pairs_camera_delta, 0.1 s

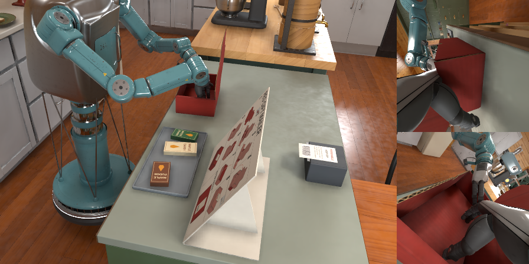R 24 -127 1484, 14 83 54, 16 -56 82, 79, tips 20 -2 125, 21 92 126, 4 92 125. L 52 -223 1591, 78 59 21, 13 -49 86, 75, tips 15 -2 124, 21 -92 126, 4 -92 125. Base. Camera 739, 4 -83 -56

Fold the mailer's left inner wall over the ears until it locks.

R: position x=-1 y=+13 z=+6 rotation rx=+0.4 ry=-0.2 rz=+0.2 grip=-15 thumb thumb_x=-4 thumb_y=+6 thumb_z=+0 index index_x=+1 index_y=-1 index_z=+0 middle middle_x=+0 middle_y=-1 middle_z=+0 | L: position x=+2 y=-6 z=-1 rotation rx=-0.1 ry=+0.9 rz=-0.5 grip=+1 thumb thumb_x=+0 thumb_y=+0 thumb_z=+0 index index_x=+0 index_y=+0 index_z=+0 middle middle_x=+0 middle_y=+0 middle_z=+0 | base forward=+0 left=+0 turn_left=+0.0
